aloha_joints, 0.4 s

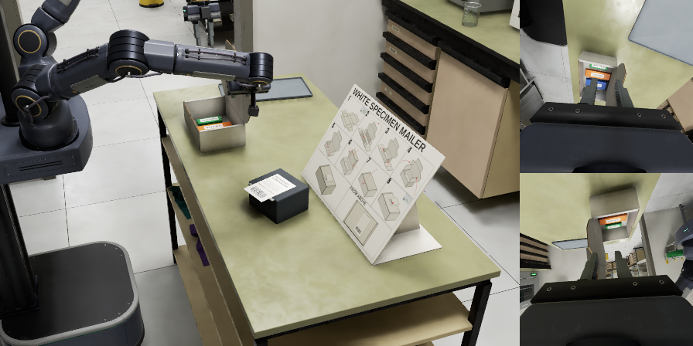R joints 33 51 28 51 9 87 -99, 591 -278 1044, 2 78 -63, -100 7 6, 31. L joints -15 44 -7 62 0 75 -74, 587 99 1067, 0 -26 -97, 99 10 -3, 32. Torso joints 549. Base. Camera 141 -1739 1740, 28 80 -53, 94 -33 0
[-0.259, 0.772, -0.120, 1.076, -0.005, 1.314, -1.298, 0.29, 0.579, 0.895, 0.496, 0.895, 0.151, 1.525, -1.727, 0.28, 0.549, 0.000, 0.000, 0.000]

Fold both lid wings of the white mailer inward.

[-0.227, 0.982, -0.088, 0.792, -0.009, 1.402, -1.378, 0.27, 0.467, 1.123, 0.485, 0.540, 0.108, 1.678, -1.765, 0.28, 0.549, 0.000, 0.000, 0.000]
